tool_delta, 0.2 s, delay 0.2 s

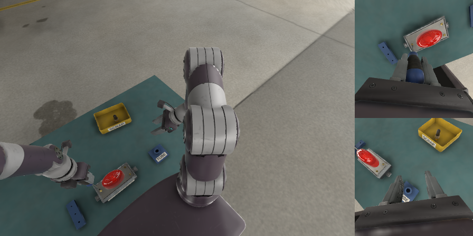R -102 683 429, -73 69 4, 5 -1 100, 50. L -337 654 182, 3 100 5, 99 -3 10, 30. Base. Camera 862, 0 82 58, 100 0 0

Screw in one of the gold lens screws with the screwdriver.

R500500500 L499500512500500500491 B500500500
